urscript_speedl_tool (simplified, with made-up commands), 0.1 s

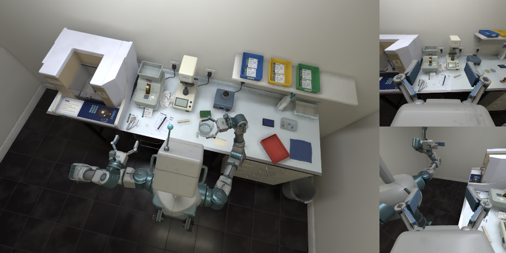R 134 1014 419, -98 7 -21, -20 4 98, 96. L -271 962 333, 26 7 96, 96 2 -26, 96. Base. Camera 1496, 5 92 39, 100 -5 0

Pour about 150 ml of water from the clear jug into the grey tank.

right: speedl(in_tool([0.003, -0.004, -0.006, 0.00, 0.00, 0.00]), a=5)
right: rq_move(0)
left: speedl(in_tool([-0.001, 0.002, -0.003, 0.00, 0.00, 0.00]), a=5)
left: rq_move(0)
set_base([-0.132, 0.089, 0.10])
